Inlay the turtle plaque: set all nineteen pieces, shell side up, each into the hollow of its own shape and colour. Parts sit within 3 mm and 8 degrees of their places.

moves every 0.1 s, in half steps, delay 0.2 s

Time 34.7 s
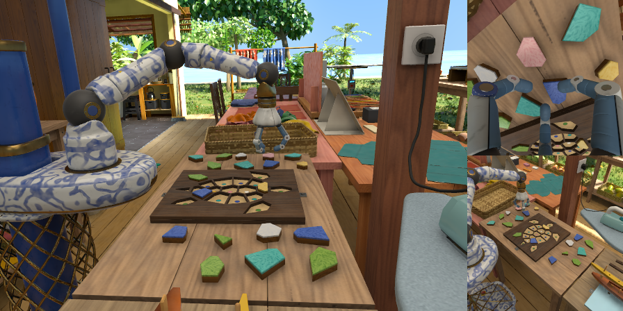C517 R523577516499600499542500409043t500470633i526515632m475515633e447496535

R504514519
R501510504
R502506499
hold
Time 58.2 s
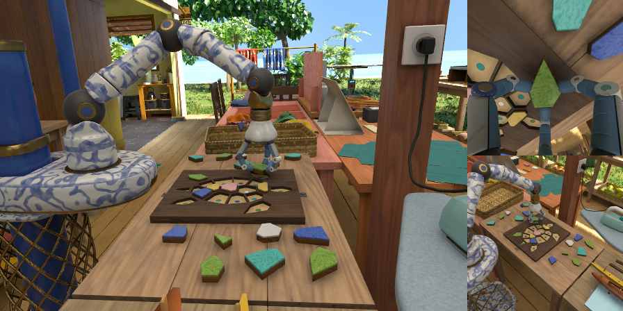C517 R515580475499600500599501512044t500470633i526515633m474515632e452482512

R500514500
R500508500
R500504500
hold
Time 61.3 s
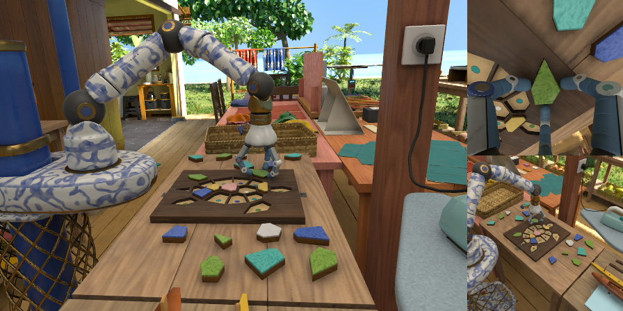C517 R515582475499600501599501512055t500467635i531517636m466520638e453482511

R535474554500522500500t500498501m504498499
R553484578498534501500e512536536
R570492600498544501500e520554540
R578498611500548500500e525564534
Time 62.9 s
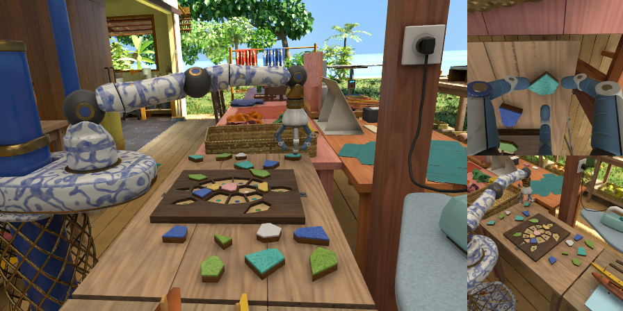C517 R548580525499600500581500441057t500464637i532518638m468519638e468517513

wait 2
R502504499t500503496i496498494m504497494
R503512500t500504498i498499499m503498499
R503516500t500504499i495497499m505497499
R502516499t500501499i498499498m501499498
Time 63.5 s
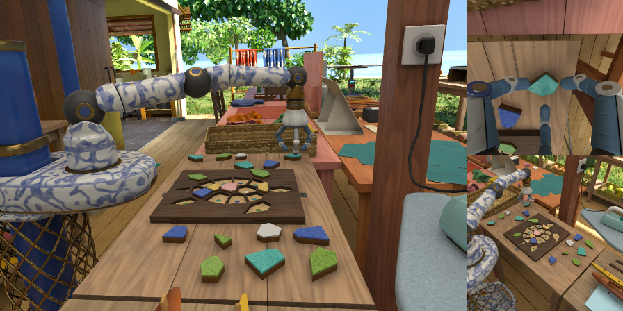C517 R548581525499600500581500442054t500465636i531517637m469518637e468518513

R500520500t500500501i498499498m501499498
R500522500t500500501i497498498m503498498
R500514500t500500499i501501499m500500499
Ri500500499m500500499
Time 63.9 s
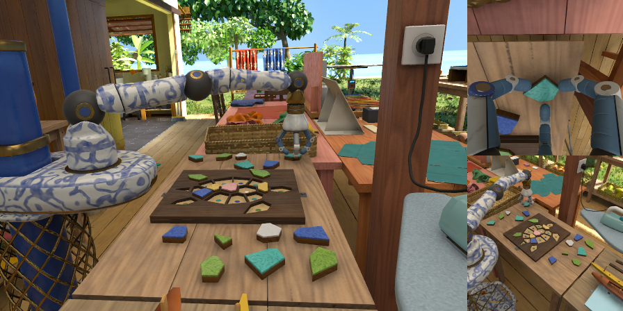C517 R548585525499600500581501442047t500468635i527515634m473515634e468520512

Ri502501499m498501499
Rt500500499
Rt500502499i497498500m503499500
Rt500504499i495498500m504498500
Ri495498500m504498500
Ri495497500m504497500
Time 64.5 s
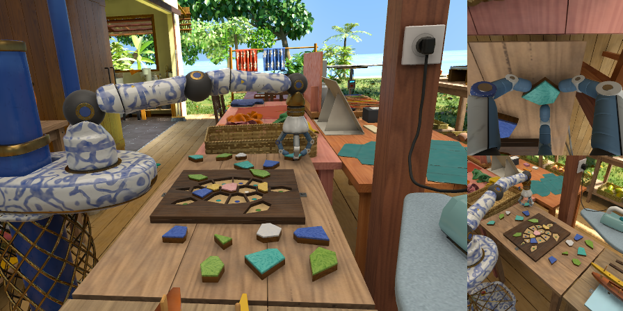C517 R548586525499600500581500441046t500468633i527515633m473515633e468520513

Rt500506500i496497500m504497500
Rt500502499i499499499m501499499
Rt500504498i496498497m504498497
Rt500505497i494496496m506497496
hold
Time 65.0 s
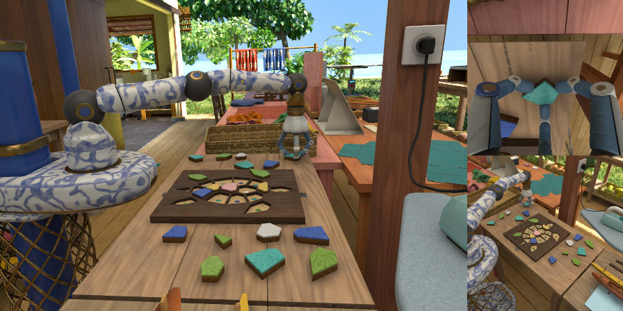C517 R548586525499600500581500441037t500473633i522513634m477513633e468520513

Ri494497497
hold
hold
R500490500
R499478498
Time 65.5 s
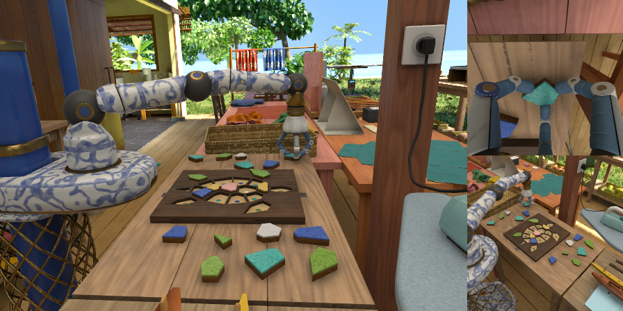C517 R548586525499600500581500441037t500473633i522513632m477513632e468520513

R497464492500498500500
R492456483500494500500
R480454460500482500500
R464458432500472500500
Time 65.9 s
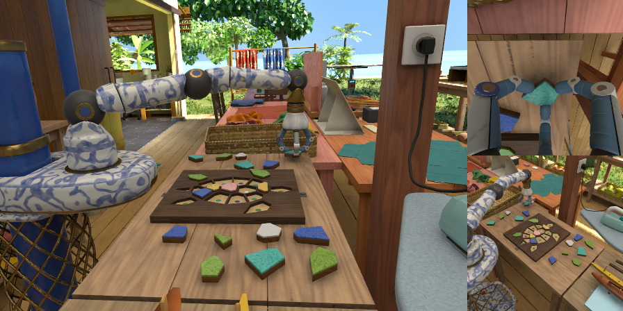C517 R548583524499600500581500442037t500473633i522513632m477513632e468518513

R449470406500462500500e463420528
R442484386498454501500
R439494378498450501500
R438500377498450501500
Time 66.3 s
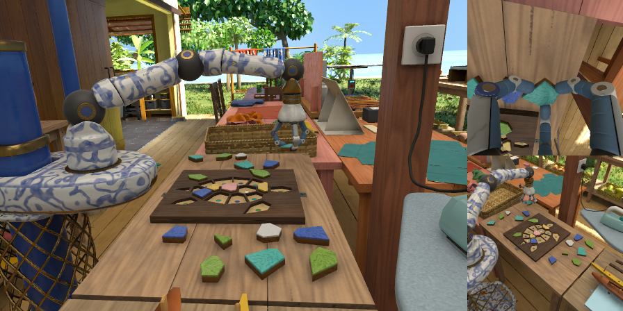C517 R542574511500600501591500458037t500473633i522513632m477513632e461502518

R437500372498448501500e485448466
R438500374498450501500e488456461
R437500372497448502500e491460452
R437500372498448501500e492464443
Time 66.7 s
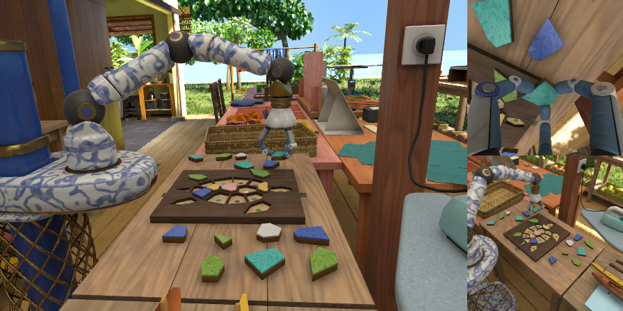C517 R530574485500600501600500494036t500473633i522513632m477513632e457489513

R438502374498450501500e493468438
R440506380498452501500e496476438
R446510395498456501500
R456514415498466501500
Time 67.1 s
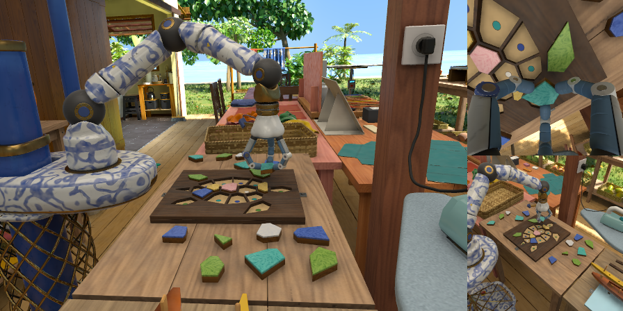C517 R519574462500600501596500526036t500473633i522513632m477513632e455481502

R472516446497478500500
R487516472498488501500
R496512491
R499508498i494498497m505496498
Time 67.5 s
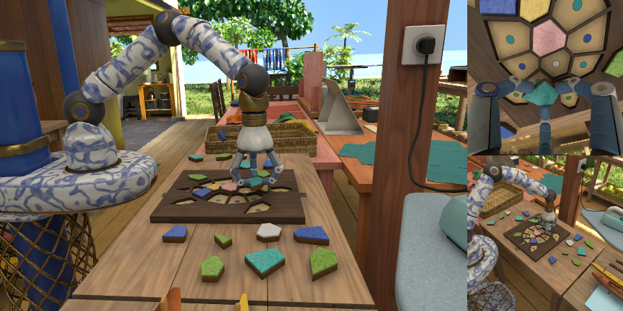C517 R508577440500600500584500554036t500473633i522513632m477513632e455479491

R500504500
hold
hold
hold
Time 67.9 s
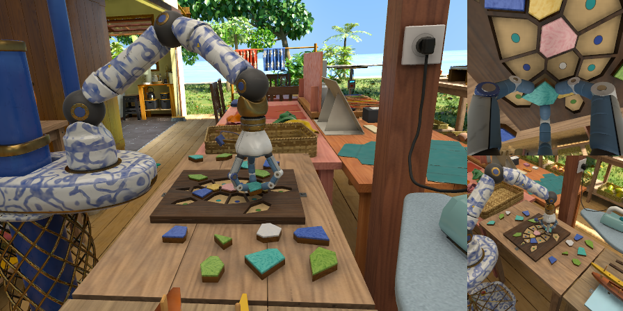C517 R508579439499600500583501556036t500473633i522513632m477513632e456480490

hold
R500508500
R500516500497498500500
R500520500
R500518500500500500500
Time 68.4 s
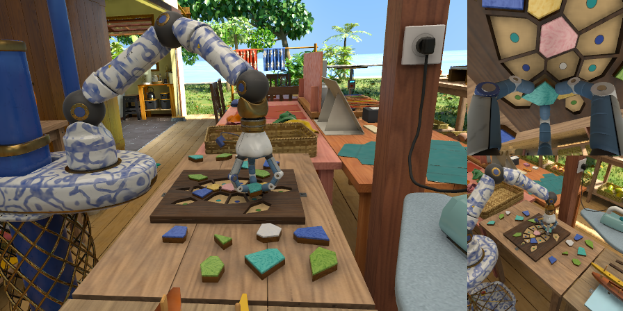C517 R508580439499600499583501556037t500473633i521513632m477513632e456480490

R500514500
R500510500
hold
R500502500
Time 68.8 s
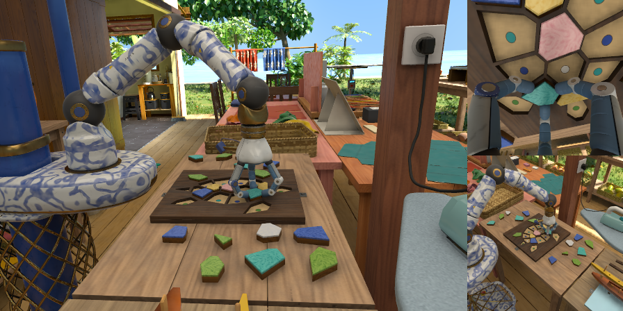C517 R508584439499600499583502556037t500473633i521513632m477513632e457481490

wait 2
Rt500504498i496498499m504497498
Rt500501499i499499499m502499499
Rt500499500i501500500m499500500
Rt500498500i501501500m499501500
Rt500498500i502501500m498501500
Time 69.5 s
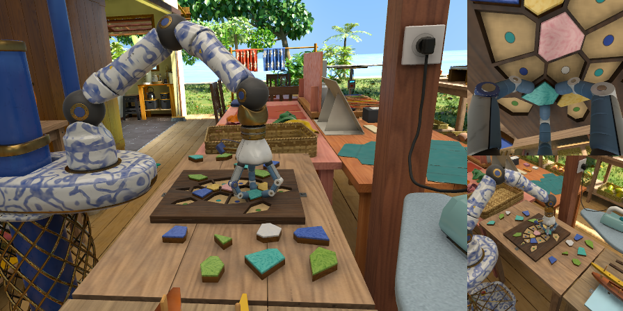C517 R508584439499600499583502556037t500473633i521513632m477513632e458482490

Rt500497500i502502500m498501500
Rt500497500i503502500m497502500
Ri503502500m497502500
Ri503502500m497502500
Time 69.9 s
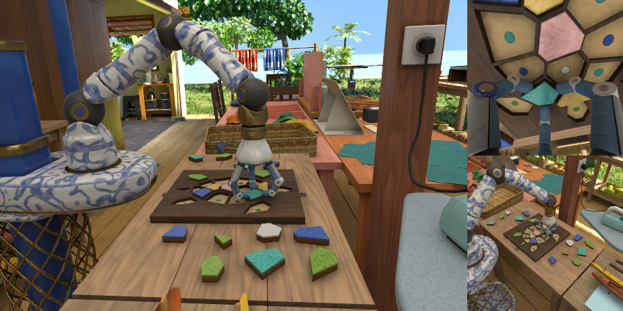C517 R508584439499600499583502556041t500470633i523514632m475514632e458482490

R500494500
R499488498m498501501
R498480497m500500501
R493474490500502500500t500501500i500500501e492490503
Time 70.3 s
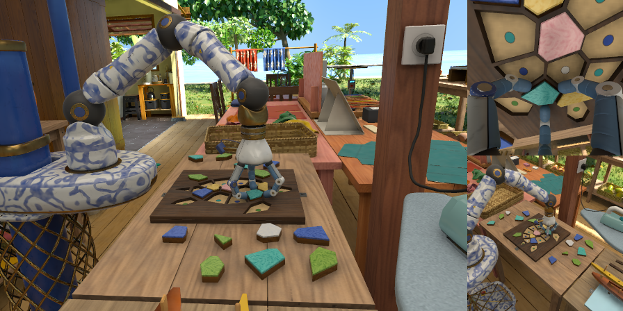C517 R508584439499600499583502556047t500468633i526516632m472516632e458481490

R479470476500506500500m502499500e489486496
R464472459500508500500e486482485
R450480440502512499500i500499500e487482472
R440490430502514499500
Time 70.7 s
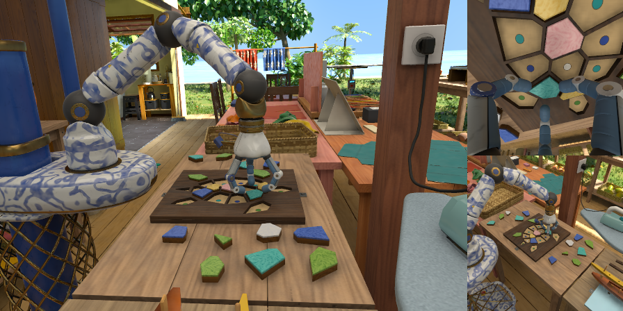C517 R507579437499600499583502555047t500468633i527516632m472516633e456479489

R442498433500514500500
R454500445500512500500
R471498464
R483498480500504500500
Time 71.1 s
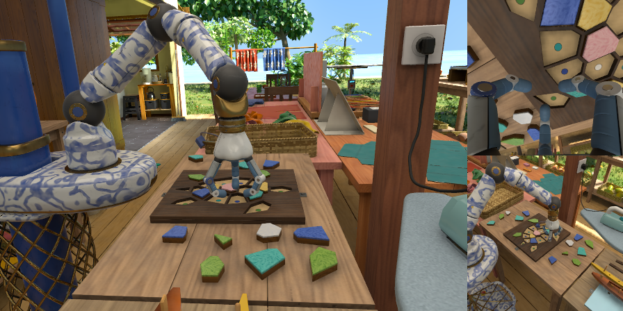C517 R495576423500600500589500546046t500469633i527516633m473515633e453476482

hold
hold
hold
R500500500 B500497500
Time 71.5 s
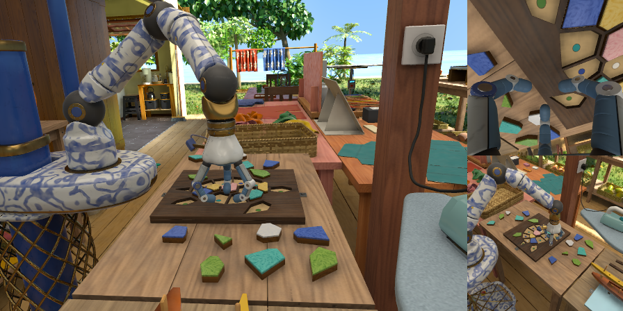C517 R491576418500600500590500543046t500469633i527516633m473515633e453475479

B500489500
B500478500
B500466500
B500457500
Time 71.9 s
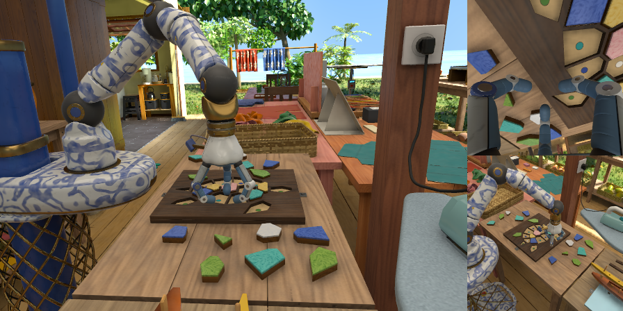C517 R490576415500600499590500543046t500469633i527516633m473515633e453475477

B500450500
B500447500
B500447501
B500450501
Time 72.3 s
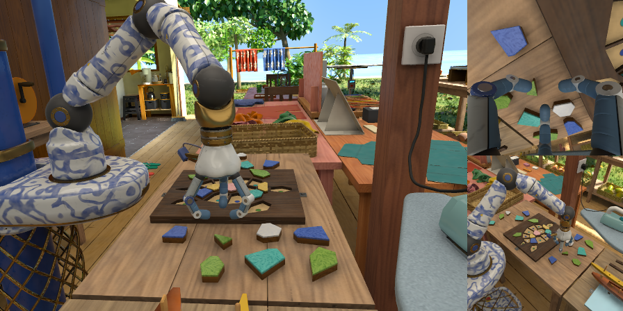C517 R489576399500600500590500543046t500469633i527516633m473515633e451475460

B500455500
B500463500
B500474500
B500486500
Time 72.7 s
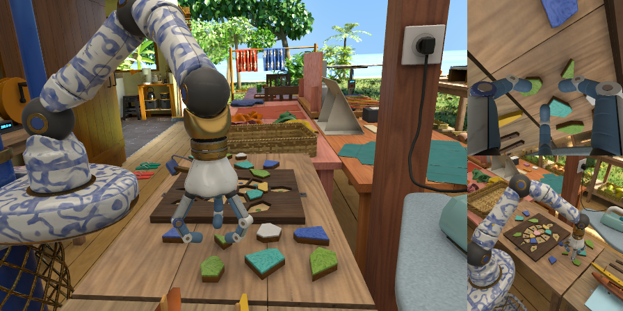C517 R487576376500600500590500543046t500469633i527516633m473515633e449475439

hold
hold
hold
hold
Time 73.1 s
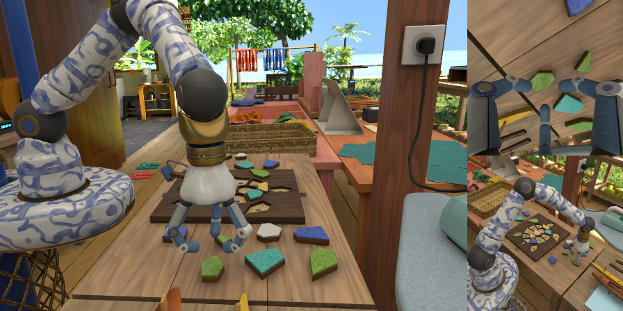C517 R486576371500600500590500543046t500469633i527516633m473515633e448475432

hold
hold
R500508500
R499516498
R497522500
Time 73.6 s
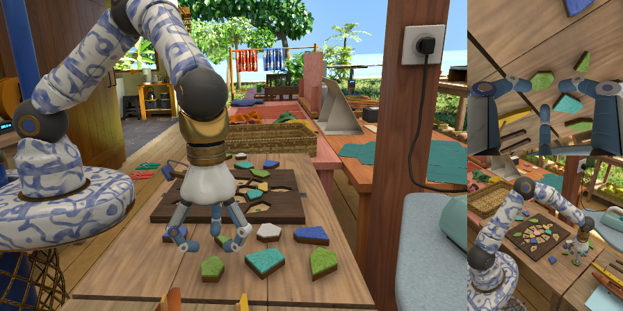C517 R486576371500600500590500543046t500469633i527516633m473515633e448475432

R496526498
R498528497
R499528498
R500526500
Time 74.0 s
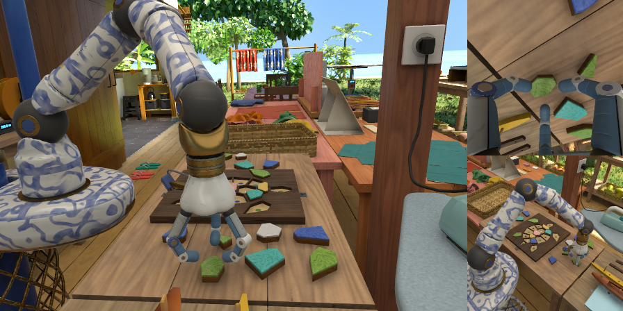C517 R486581370500600500590500543046t500469633i527516633m473515633e450477431

R500522500
R499512498
hold
R500500500
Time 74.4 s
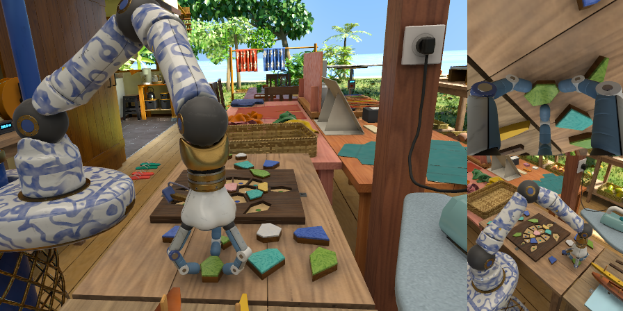C517 R486586370500600500590500543046t500469633i527516633m473515633e451479430

hold
Rt500501500i497499500m503499500
Rt500503500i496497500m505498500
Rt500503500i496497500m505498500
Ri496497500m504497500
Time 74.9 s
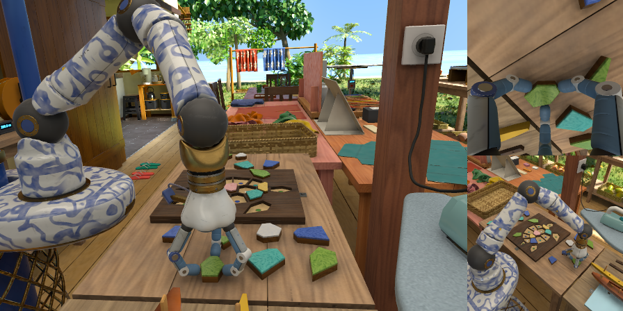C517 R486587370500600500590500543044t500469633i526515633m474515633e452479429

Rt500503499i498499499m502499499
Rt500505498i495498497m504497497
Rt500506497i494497496m506496496
hold
Rt500505498
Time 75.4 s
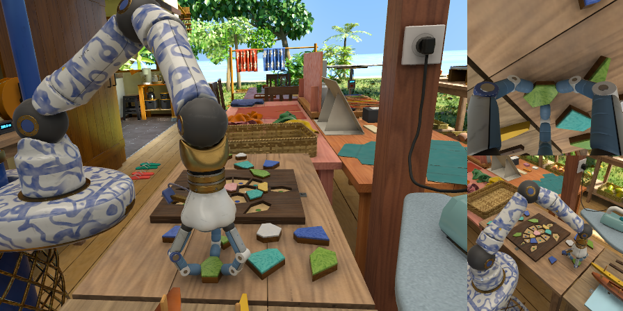C517 R486586370500600500590500543039t500472633i524514633m477514633e451479429

hold
Ri495497498
R498498501
R498490501
R501480502
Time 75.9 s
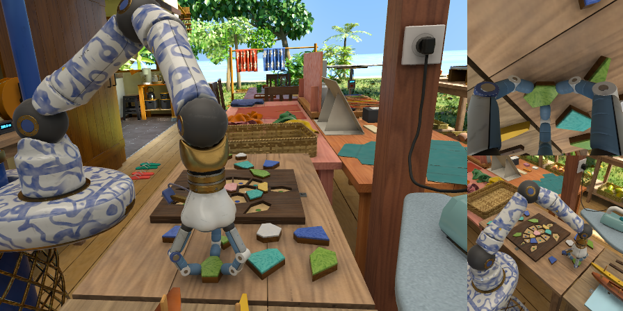C517 R486586370500600500590500543038t500472633i523513632m477514632e452479429

R504466505498504501500
R508456514498510501500
R522454539500522500500e493488540
R534460562500536500500e498494557
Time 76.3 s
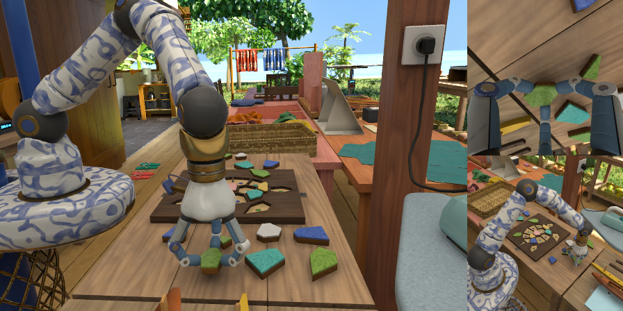C517 R486581371499600499591501541038t500472633i523513632m477514632e450478431

R549472586500550500500e503502570
R557486600500560500500e506512575
R562496609500564500500e508522577
R564500612502566499500e506528575
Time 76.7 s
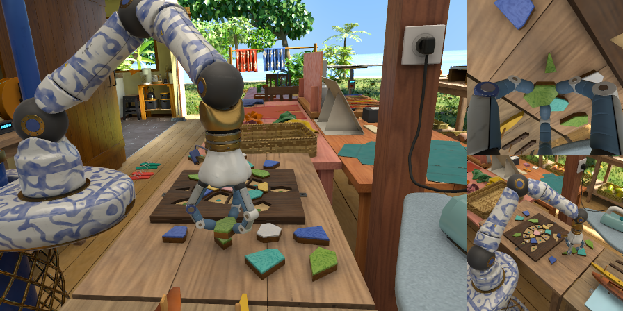C517 R494574385499600499599501513038t500472633i523513632m477514632e449476442

R562500613502566499500e506530571
R562500609502566499500e506532565
R563500610502566499500e506536561
R562502609500566500500e506540555
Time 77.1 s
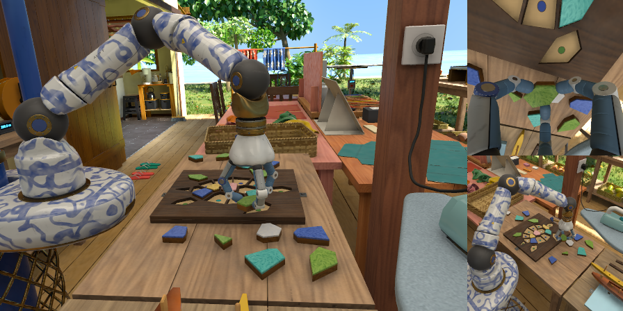C517 R506574409499600499594501466038t500472633i523513632m477514632e450481458

R562504609500566500500e507544550
R559506606502564499500e508546541
R552510593502556499500
R542514576502546499500
